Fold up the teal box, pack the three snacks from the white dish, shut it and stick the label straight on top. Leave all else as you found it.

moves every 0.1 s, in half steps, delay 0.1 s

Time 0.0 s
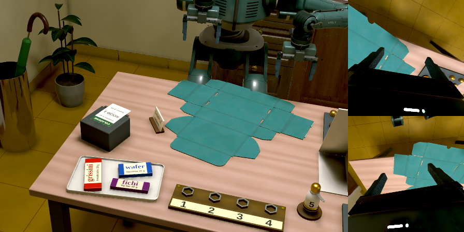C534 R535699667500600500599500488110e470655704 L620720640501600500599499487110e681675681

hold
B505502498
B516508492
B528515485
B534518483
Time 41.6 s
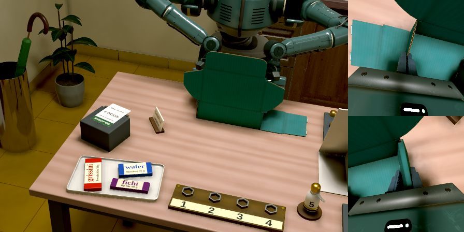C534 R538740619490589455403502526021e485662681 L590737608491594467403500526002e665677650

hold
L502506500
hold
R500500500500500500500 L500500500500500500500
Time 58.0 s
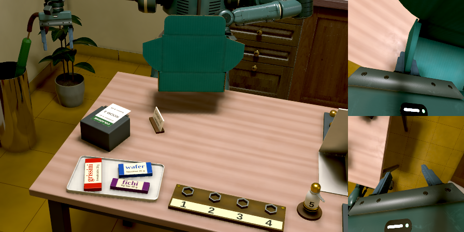C534 R405703647508595470403501477080e396673735 L550719628502589455400500495009e618664676

B496462517
B496461517
B495460517
B495460517
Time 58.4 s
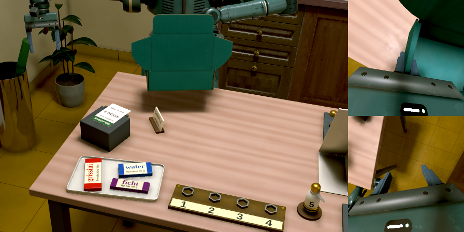C534 R393703642510595470404501471080e380673730 L540719631504589455401500490009e605664683

B496461518
B496461518
B496461517
B496462516
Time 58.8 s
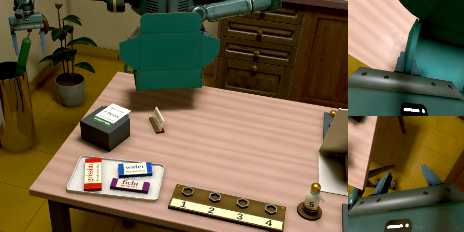C534 R382703637511595471406501466080e364673724 L529719634507589456401500484009e591664689

B496463516
B496464516
B496464516
B496465516
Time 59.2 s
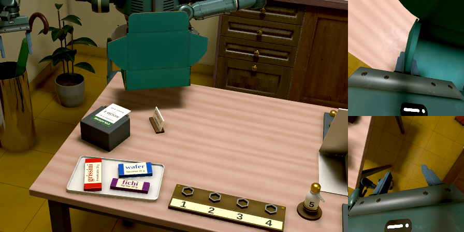C534 R372703632513595472408501462080e350673717 L519719636509589456402500479009e579664694

B496467515
B496468514
B497470513
B497471513
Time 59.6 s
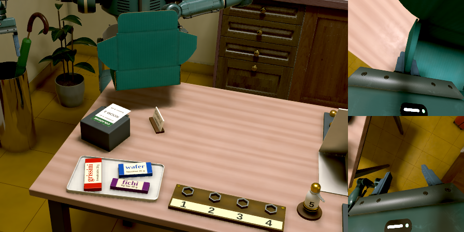C534 R362703626514595472410501457080e337673711 L509719637511589456403500475009e567664698

B497473512
B497475511
B497477510
B497479509
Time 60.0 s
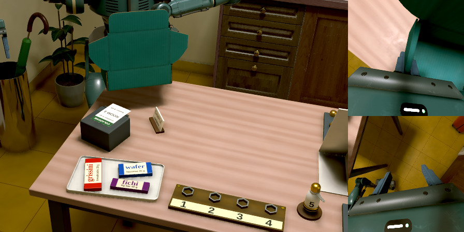C534 R356703622515595473411501454080e328673706 L502719638513589457404500472009e558664701

B498481508
B498483508
B498485507
B498488506
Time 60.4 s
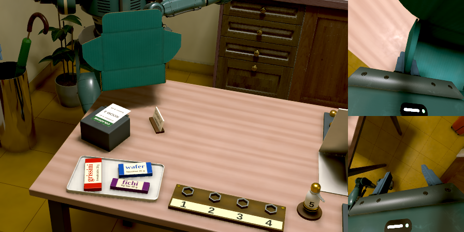C534 R352703619516595473412501452080e321673702 L497719638514589457405500469009e551664703

B499490504
B499492503
B500494502
hold
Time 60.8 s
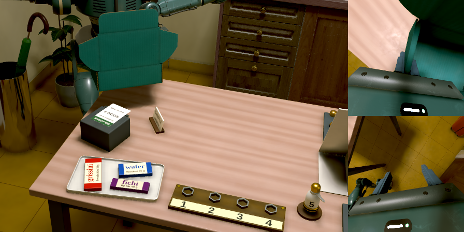C534 R349703617516595473413501451080e318673700 L494719638514589457405500468009e548664704

B500499501
B500498504
B500495508
B501492512
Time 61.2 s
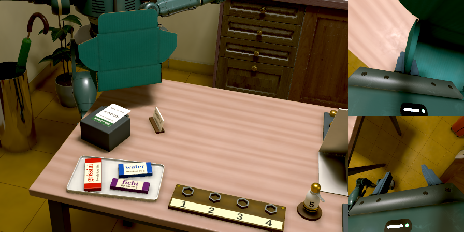C534 R350703616516595473413501450080e318673698 L495719639515589457406500467009e548664704

B502488516
B503485521
B503483525
B503481528
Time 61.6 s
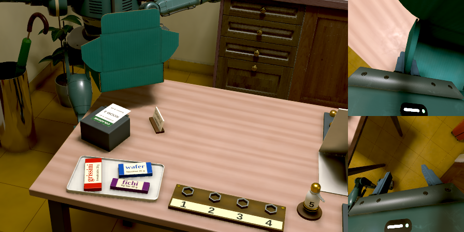C534 R353703607518595475417501444080e316673688 L496719640518589459408500461009e545664709

B504478532
B504476536
B505473539
B506471542
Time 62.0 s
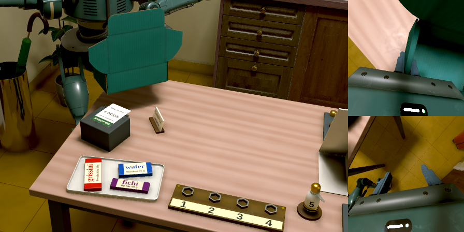C534 R360703594520595477423501436080e315673670 L499719642522589461413500451009e540664716

B506469545
B506468548
B506467550
B507465552
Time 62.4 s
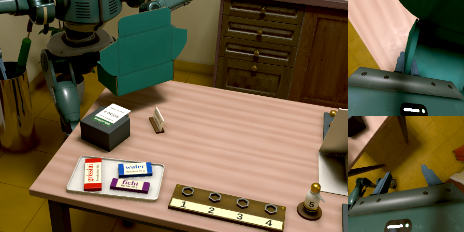C534 R371703580523595479432501427080e316673646 L502719644527589464420500441009e533664724

B507464553
B508463554
B508462556
B508462557
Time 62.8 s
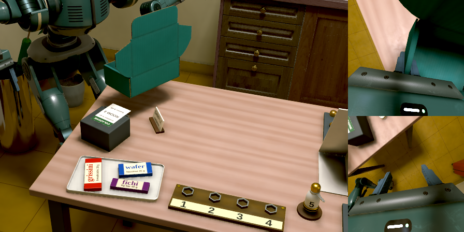C534 R387703563526595484445501416080e322673619 L506719649532589469431500428009e522664732

B507462557
B507461556
B508461556
B508463555
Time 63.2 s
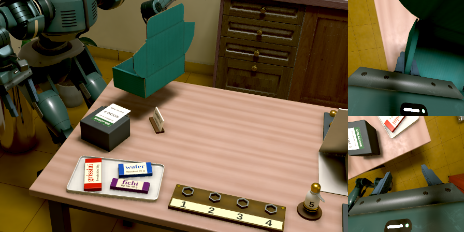C534 R406703548529595489461501408080e333673592 L509719654537589475444500417009e510664739

B507464554
B507464553
B507465551
B507467549
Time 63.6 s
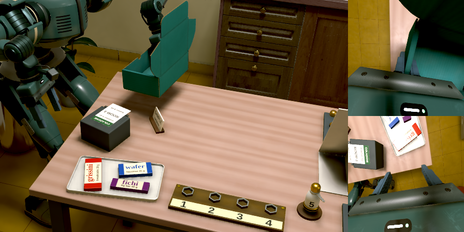C534 R427703538530595493477501403080e347673569 L511719659541589481459500409009e498664743

B506469547
B505470544
B505472541
B505474538
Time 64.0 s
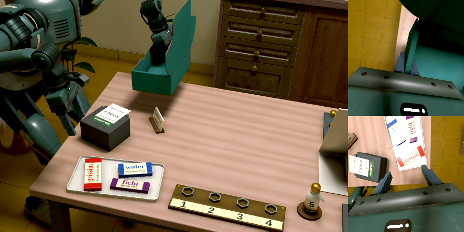C534 R446703532531595498491501400080e362673552 L512719663543589487472500404009e488664745

B504476535
B504479531
B503482527
B503484523
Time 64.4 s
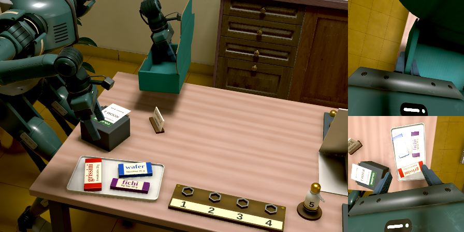C534 R461703529531595501501501400080e374673541 L512719666544589492482500402009e480664745

B502487519
B502490515
B501493510
B500496506
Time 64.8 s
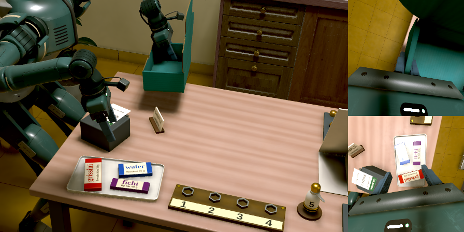C534 R469703528531595503507501400080e380673536 L512719668545589495488500401009e476664745

hold
hold
hold
hold
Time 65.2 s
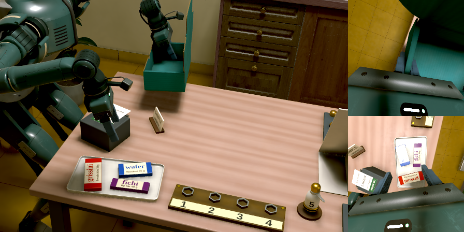C534 R469703528531595503507501400080e381673536 L512719669545589495489500401009e476664745

R518528478499512506481 L519526492500512500500
R538556456500524512500 L536554485500524500500
R545570449501526514500 L532570488498520500500
R540572454498526511500 L517570495498512498500
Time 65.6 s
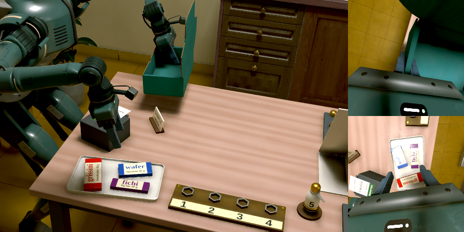C534 R475711522525597500496501400062e389670536 L517726667544589490478500402009e477670744

R527566468497518507500 L506566499
R513556483498508502500 L502556500
R505542493 L500542500
R502532498500500500500 L500526500
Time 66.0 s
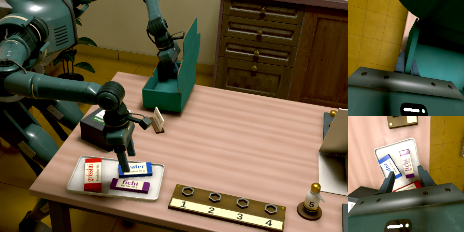C534 R480725516521598497485500401061e395671537 L518740666544589489475500403009e478677744

R500518500 L500514500
hold
hold
hold
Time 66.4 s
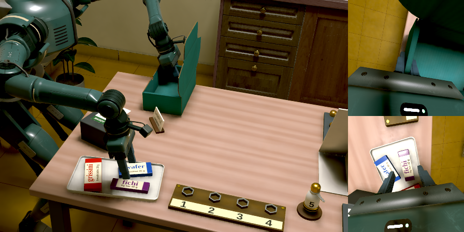C534 R480728516521598497485500401061e396671537 L518742666543590488474500403009e478677744

R500520500503500514485
R500540500503500526500
R504548499503498528500e567496520
R502546500502498522500e558502517
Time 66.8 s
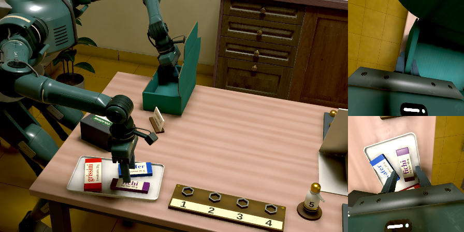C534 R480736516504600500486500401046e405671539 L518742666543590488474500403009e478677744

R500540500501500514500e535510512
R500532500e513508506
R502526500e504510501
R500520500e500512498
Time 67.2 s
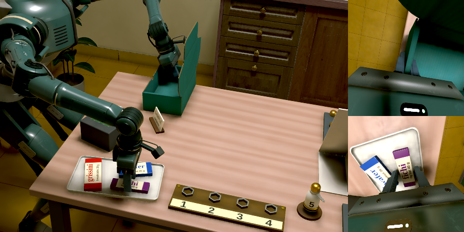C534 R480743516500600500486500401046e411673541 L518742666543590488474500403009e478677744

R500514498
hold
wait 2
R500504500
R500508500500500500497
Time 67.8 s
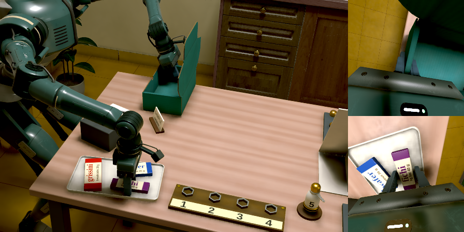C534 R480745516500600500486500401046e411674541 L518742666543590488474500403009e478677744

R500508500500500500496
hold
R500508500500500500497
hold
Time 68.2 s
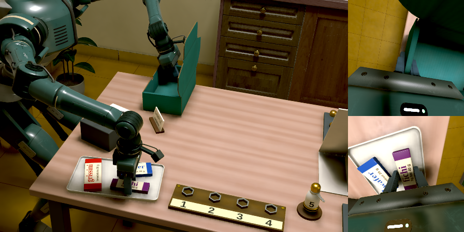C534 R480745516500600500486500401039e410674541 L518742666543590488474499403009e478677744

R500508498500500500497
hold
R500508498500500502497
hold
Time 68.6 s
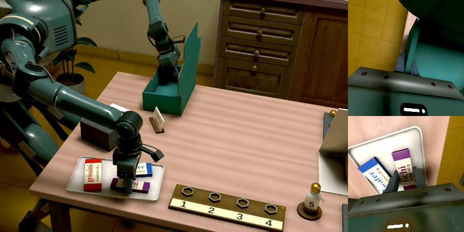C534 R480745516500600500486500401036e411674541 L518742666543590488474499403009e478677744

hold
R498508500500500500496
R498508500500500500509
hold
hold
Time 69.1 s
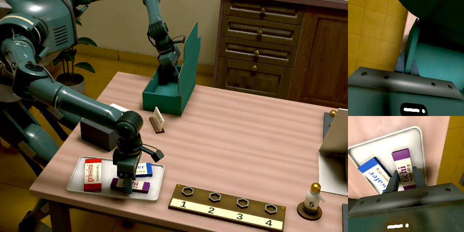C534 R480745516500600500486500401036e411674541 L518742666543590488474499403009e478677744

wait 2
R500464498
R500420500
R501398506
R502406512500504500500
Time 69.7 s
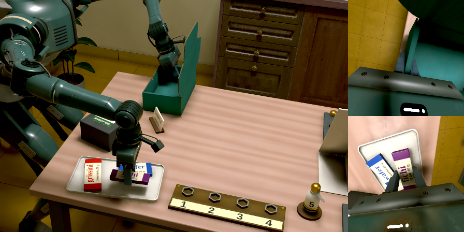C534 R480730516500600500486500401036e408670541 L518742666543590488474500403009e478677744

R503430528500518502500
R506452552500534502500
R508476574500548500500
R507494588502558500500e490484500
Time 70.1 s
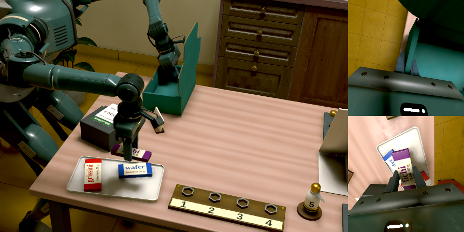C534 R481719527500600500463500407036e407665541 L518742666543590488474500403009e478677744

R508502594502562500500
R508502596500562500500
R508502596500562500500
R508502596502562502500
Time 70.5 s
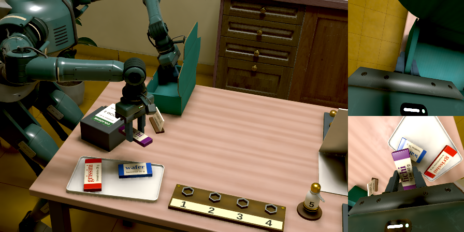C534 R482719548501600499425500434036e407662542 L518742666543590488474500403009e478677744

R510502596502562502500
R510502596500562500500e526476517
R508502596500562500500e528474521
R508500596502562500500e533476524
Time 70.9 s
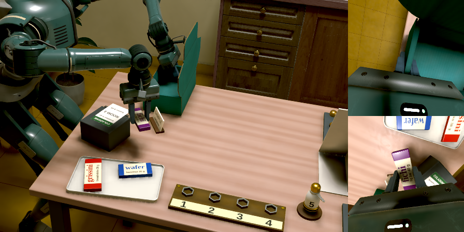C534 R484719569500600499403500475036e413658546 L518742666543590488474500403009e478677744

R508502596502562500500e536478528
R510502596500560500500e541476535
R516502597500548500500e549476542 Le500498500
R522500596500534500500
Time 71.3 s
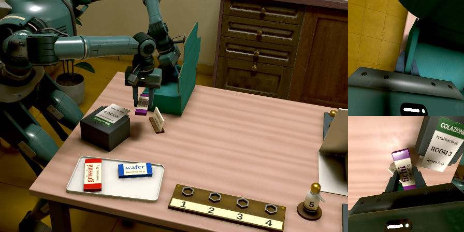C534 R486720591500600499402500518036e422652553 L518742666543590488474500403009e478677744

R529500596502518500500
R534500595502506500500
R539500596
R539500596
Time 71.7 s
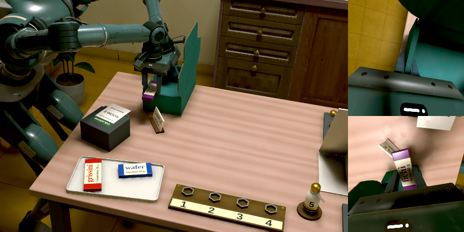C534 R494720615500600500403500526036e436650566 L518742666543590488474500403009e478676743

R537500597
R534504595
R532516581
R526536564
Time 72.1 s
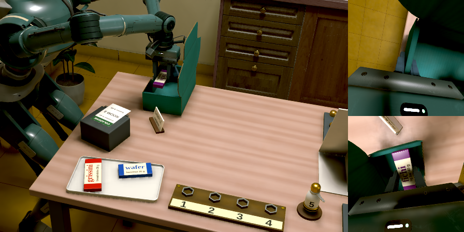C534 R502722635500600500403500526036e447652583 L518742666543590488474499403009e478676743

R518562539
R510582519e521532523
R505578505
R502562502
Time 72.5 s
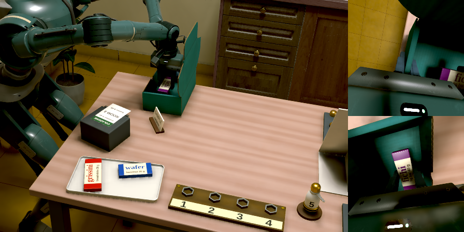C534 R503737639500600500403500526036e452659589 L518742666542590488474500403009e478676744

R500546500
R500532500500500500510
R500518500500500500509
R502506500
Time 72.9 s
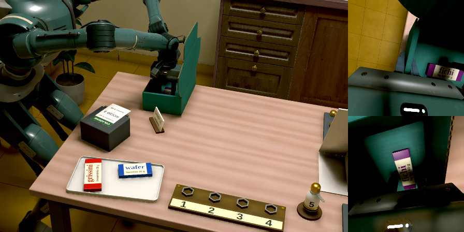C534 R503744639500600500403500526045e453662589 L518742666542590488474500403009e478676743

hold
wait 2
R502458498
R499414496
R496400491
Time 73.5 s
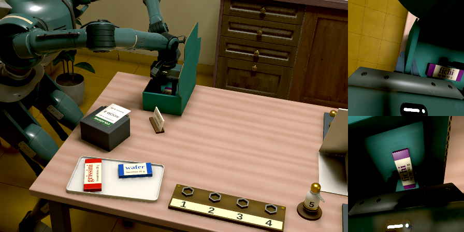C534 R503735639500600500403500526045e452658588 L518742666542590488474500403009e478676744

R490414480
R484436458
R476458439
R471480420
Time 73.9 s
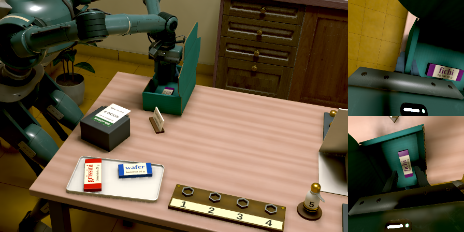C534 R501721632500600500403500526045e445650580 L518742666543590488474499403009e478676744

R466496407
R463502401
R463500403
R468500408
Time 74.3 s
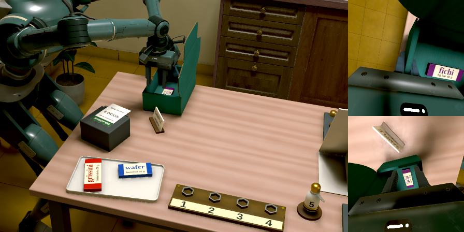C534 R493719612501600501403501526045e433650563 L518742666543590488474500403009e478676744

R474502415498496500528
R479502421496476499500
R483500420495456497500e454510460
R487500419495444497500
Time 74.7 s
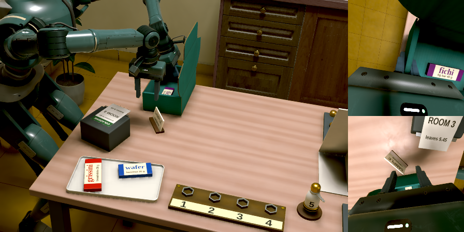C534 R486719591502600499400502508064e421653553 L518742666543590488474500403009e478676744

R493500420493440495500
R496500425493438495500
R495500432493438495500
R496500434493438495500
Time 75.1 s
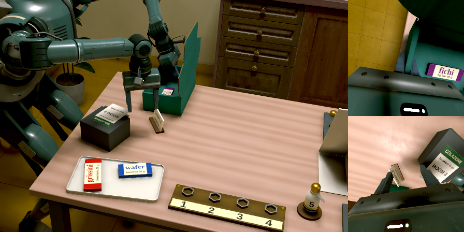C534 R485719576506600497405505468073e412658545 L518742666542590488474500403009e478676744

R497500433493438495500
R497500433493438495500
R496500434493438495500e464518482
R496500434495438495500e462514485
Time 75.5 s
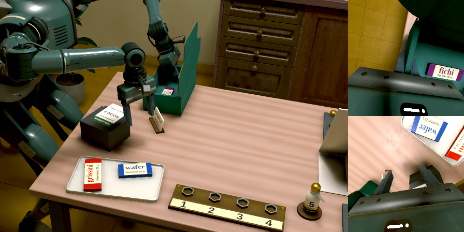C534 R484719561512599496431506428073e404662541 L518742666542590488474500403009e478676744

R497500433495438495500
R497500429493438495500
R494502428493438495500
R495508430493438495500
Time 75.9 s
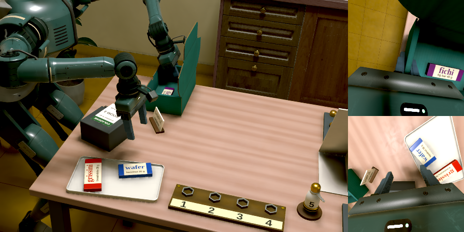C534 R483718544518598500477504403073e398666538 L518742666542590488474500403009e478676744

R496516438493440495500
R498524458495454495500
R500530478497472496500
R500536490498486498500
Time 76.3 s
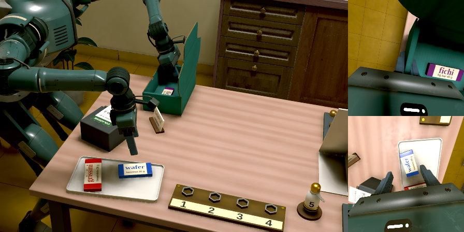C534 R482722534521598503510501400073e395670537 L518742666542590488474500403009e478676744

R500536498
R500524500
hold
hold
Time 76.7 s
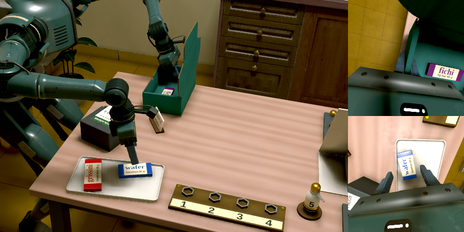C534 R482728533521598503513500401073e395671537 L518742666543590488474500403009e478676744

hold
hold
R498522500499498516497e530486509
R494546499495498529496
R495552497495498527500 L500510500
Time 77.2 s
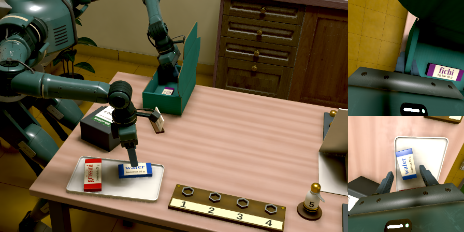C534 R481733533510599501514500401069e401669538 L518742666542590488474499403009e478676744

R495548497498498521497
R498540498498500513500
R500530498499500504497
R501516494e500516498
